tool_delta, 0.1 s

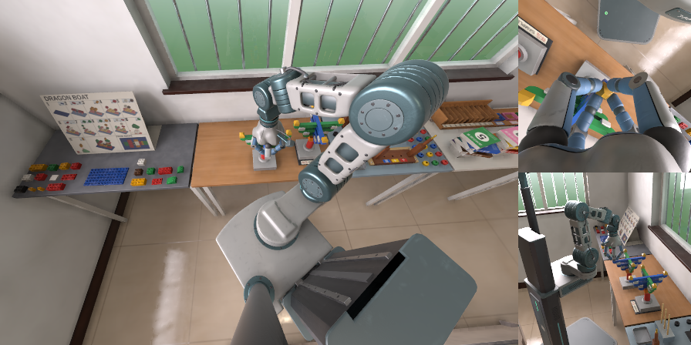R 35 563 407, 2 100 -1, -100 2 5, 18, tips 0 -18 156, 18 0 157, 0 19 156, -18 0 157. Base. Head -36 61. Camera 1530, 0 88 48, 100 0 0

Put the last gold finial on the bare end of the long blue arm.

R500500498500500500502t500498500i502500500m500502500r498500500 B500500500
